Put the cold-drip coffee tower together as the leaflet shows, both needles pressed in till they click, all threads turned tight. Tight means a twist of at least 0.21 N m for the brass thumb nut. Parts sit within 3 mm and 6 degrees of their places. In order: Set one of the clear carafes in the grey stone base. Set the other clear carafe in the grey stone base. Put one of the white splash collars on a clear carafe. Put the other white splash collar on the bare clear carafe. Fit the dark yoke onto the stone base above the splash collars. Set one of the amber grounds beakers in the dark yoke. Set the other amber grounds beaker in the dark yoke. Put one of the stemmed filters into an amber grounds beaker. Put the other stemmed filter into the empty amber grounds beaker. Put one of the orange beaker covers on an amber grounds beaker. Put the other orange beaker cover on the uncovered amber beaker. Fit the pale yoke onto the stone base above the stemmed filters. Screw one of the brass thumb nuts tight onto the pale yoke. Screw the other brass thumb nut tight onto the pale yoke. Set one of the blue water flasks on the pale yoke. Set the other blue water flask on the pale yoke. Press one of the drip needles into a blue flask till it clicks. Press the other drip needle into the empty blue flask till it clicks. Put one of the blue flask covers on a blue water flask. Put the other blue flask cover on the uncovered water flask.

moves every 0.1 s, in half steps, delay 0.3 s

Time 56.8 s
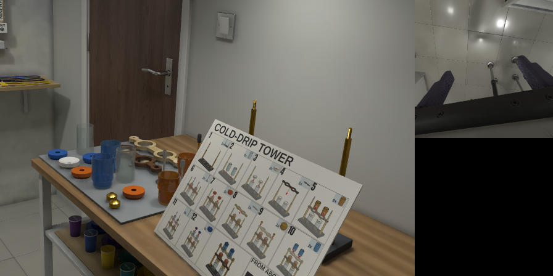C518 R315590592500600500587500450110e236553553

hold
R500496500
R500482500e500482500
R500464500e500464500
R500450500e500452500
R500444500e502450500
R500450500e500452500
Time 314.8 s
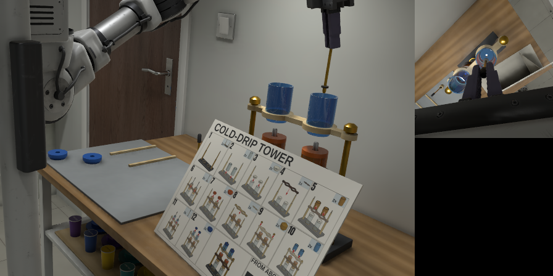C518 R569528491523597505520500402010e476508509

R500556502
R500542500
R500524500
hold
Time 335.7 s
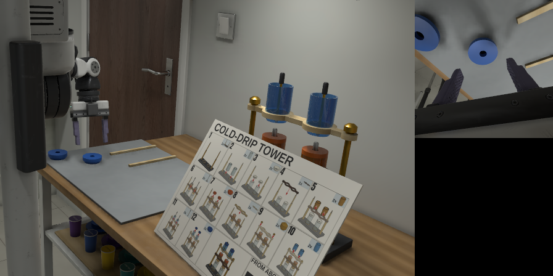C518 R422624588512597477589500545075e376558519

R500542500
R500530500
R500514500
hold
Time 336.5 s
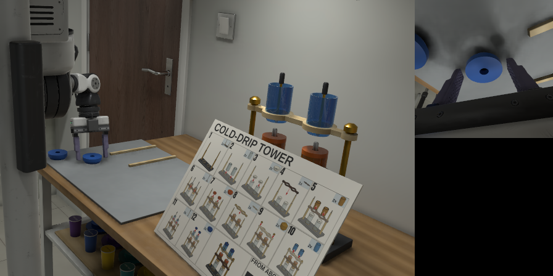C518 R422637588512597477589500546075e378564519

hold
hold
hold
hold
R500500500500500500490
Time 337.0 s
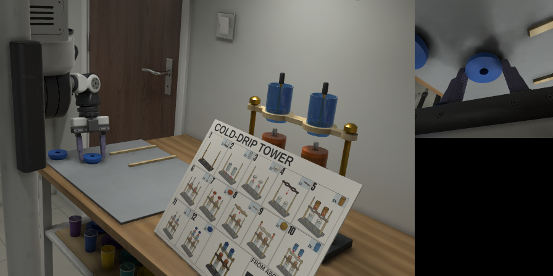C518 R422637588512597477589500546058e378564519

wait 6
R500482500
R500460500
R507432495
R514418490498498500500
R522418485
R529430480498498500500
R543432472500498500500
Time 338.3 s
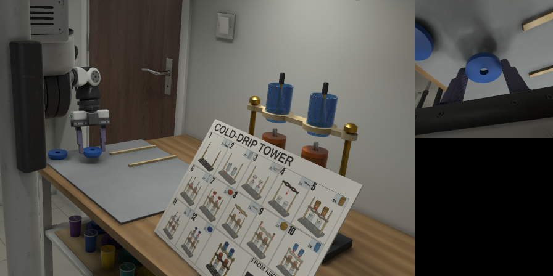C518 R422629587512597477589500546058e377560519

R556428464500498500500
R571428454500498500500
R580432449498496500500
R585438444498496500500
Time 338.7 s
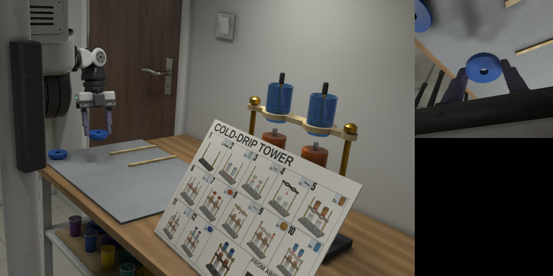C518 R428614583512597477588500547058e375553518

R587440442498496500500
R589442442
R591444445500496500500
R591444443
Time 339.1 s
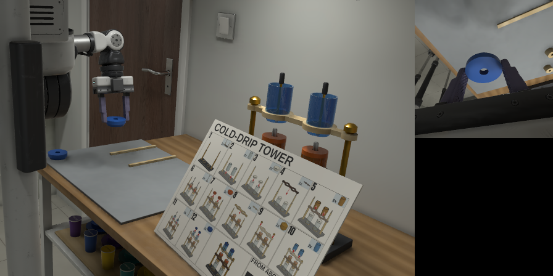C518 R444600573512597478587500550058e375546518

R589444442498496500500
R587444442498496498500
R589444442500496498500
R589444442500496500500
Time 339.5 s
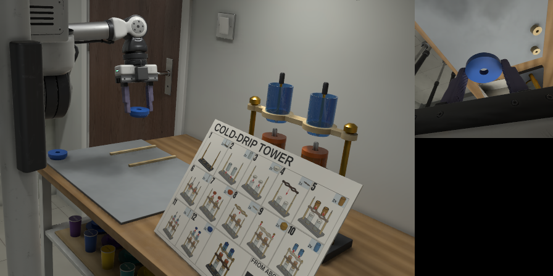C518 R463588561513597478586500552058e381540521

R589444442500496500500
R589444444498494500500
R589444444
R589442442500496498500
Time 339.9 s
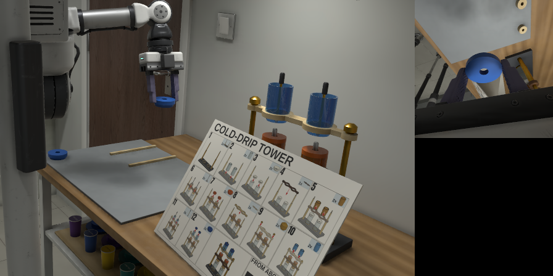C518 R481576549514597479584500554058e390533525

R589444442500496498500e570454506
R589444442500496500500
R589444442500496500500
R589444444500494498500
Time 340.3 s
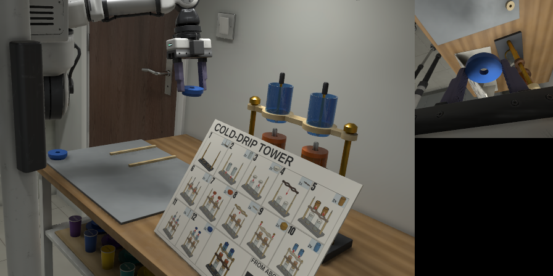C518 R499564537514597479582500557058e403525528

R587442444e589488503
R587442444500496500500e593492499
R589444442500496500500e595478488
R589444442500496500500e595466475
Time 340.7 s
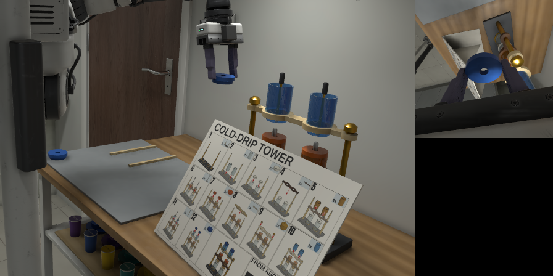C518 R517553525515597480580500560058e420516528

R589444442500496498500e600484476
R589444444500496498500e601492472
R589446444500496498500
R589454442500496500500
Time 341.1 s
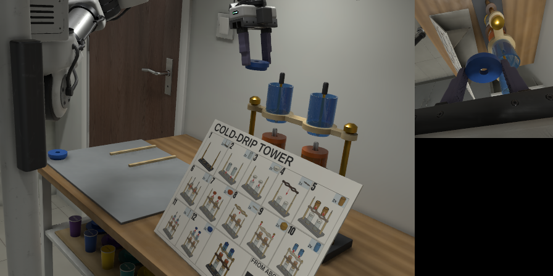C518 R536541513515597480578501562058e440512526

R587464442500496500500
R576486450500496498500
R560508462
R542536476500498498500
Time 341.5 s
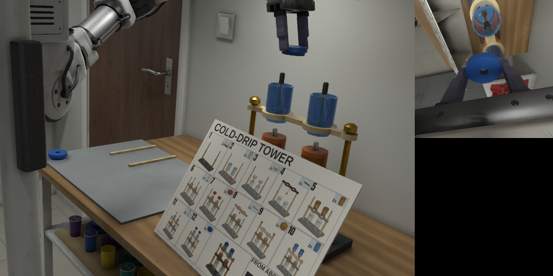C518 R554530501516597480577501564058e461508518

R531556482500496500500
R518558490
R507546495
R500524500
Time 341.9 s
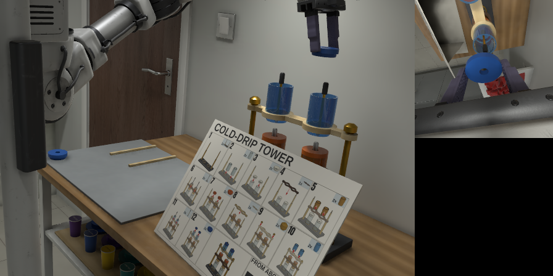C518 R567531492517597481575500566058e473508511

R500508500
hold
hold
R500508500
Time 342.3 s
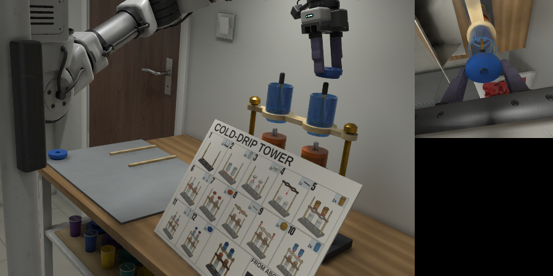C518 R569540491517597481574500567058e473512513

R500516502
R500520502
R500520502
R500526500
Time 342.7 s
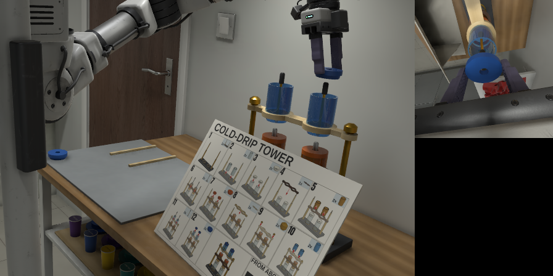C518 R569541491517597481574500567058e473512513

R500532500
R500534500
R500530500
R500524500
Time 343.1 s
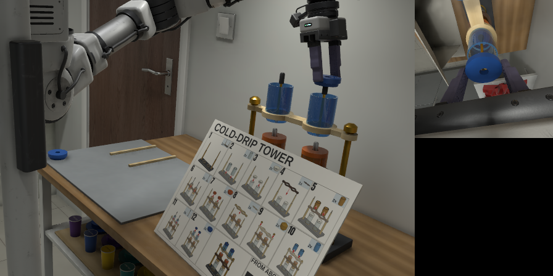C518 R569545491517597481574500567058e473515515

R500516500
R500508500
hold
hold
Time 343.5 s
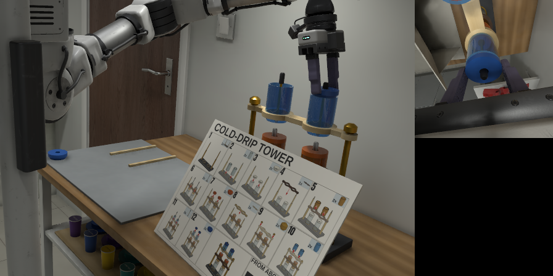C518 R569552491517597481574500567058e472517516

R500504500500500500518
hold
hold
hold
hold
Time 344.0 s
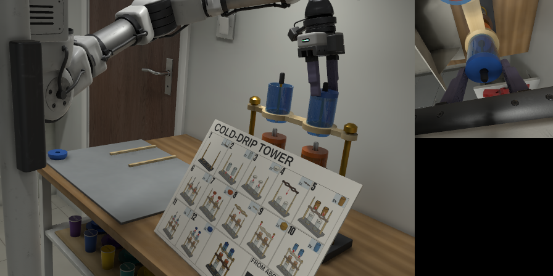C518 R569552491517597481574500567059e472518517

hold
R500490500
R500472500
R495448503
R487424508
R469422516
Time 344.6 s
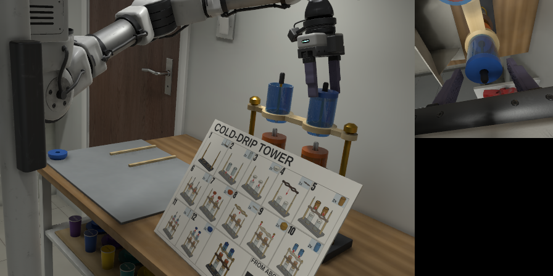C518 R569552491517597481574500567076e472518517

R450438527
R427468540
R410494549
R401514554
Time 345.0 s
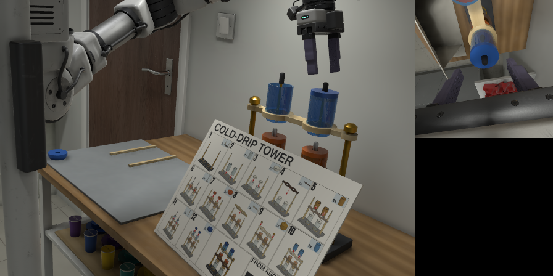C518 R566539493517597481574500567076e471512514

R399526556
R399534556
R399538556e395524529
R401538556
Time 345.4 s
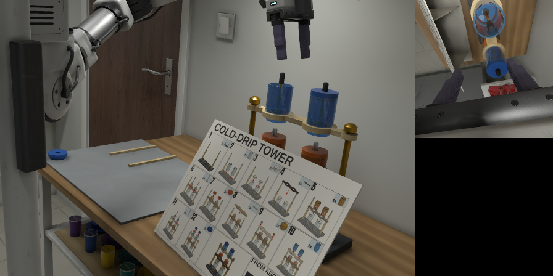C518 R549536502518597481574500567076e454511522

R401538556
R401536554
R401536554
R401536556
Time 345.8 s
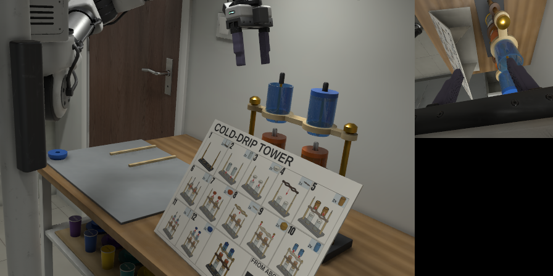C518 R529543514518597481574500567076e432516528

R401536556
R401536554
R401536554
R401534556
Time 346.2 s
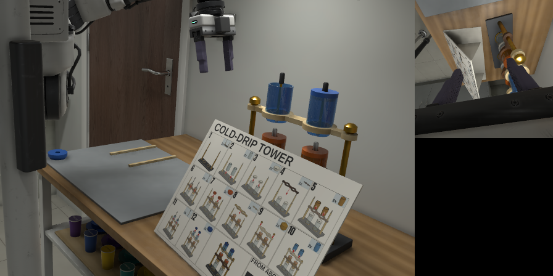C518 R508550526518596481574500567076e412524530

R401536556e418510468
R401536554e419494460
R399534554
R401534554
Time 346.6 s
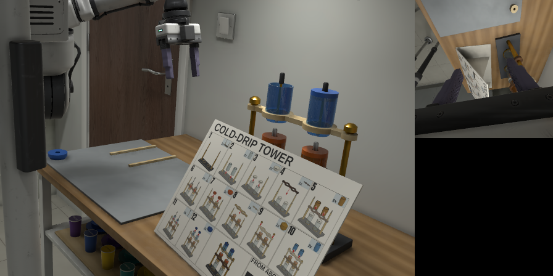C518 R488558537518596480574500567076e395532527

R401536556e444510466
R401536556e449494462
R401534556e455500465
R401536554
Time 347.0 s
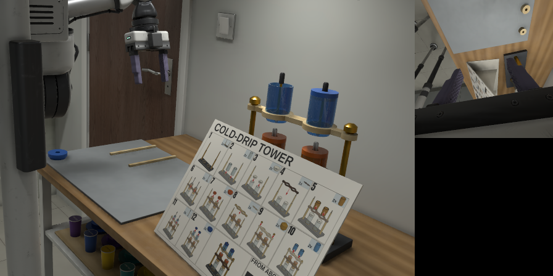C518 R467565549518596480575500567076e380534520

R401536554
R401536554e473508478
R403534555e479492479
R401534556502500500500e484494484
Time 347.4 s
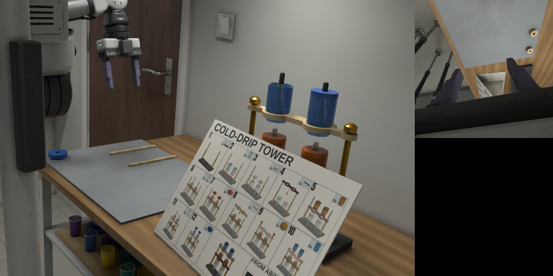C518 R447573561517596480575500567076e370535513

R401536556
R403540555
R405546553
R412558550
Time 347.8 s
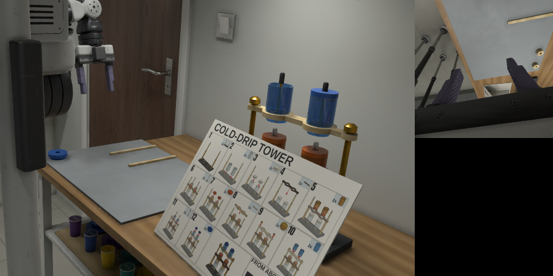C518 R427580572518596480575500567076e365536509

R420572547
R433588541
R447598533
R462606523502498500500
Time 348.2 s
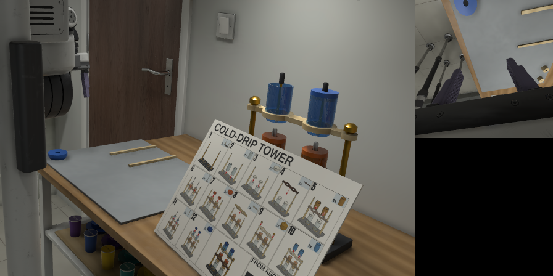C518 R407589583518596480575500567076e365541510

R478606515
R491590509
R497566504
R498538502
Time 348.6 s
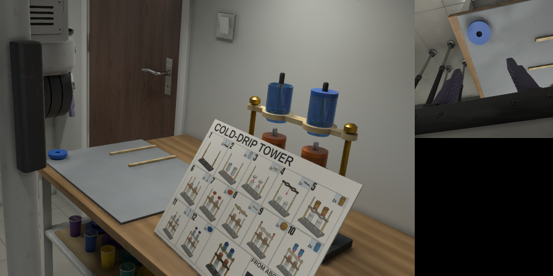C518 R395609590518596480574500567076e367551512

R498516500
hold
hold
hold
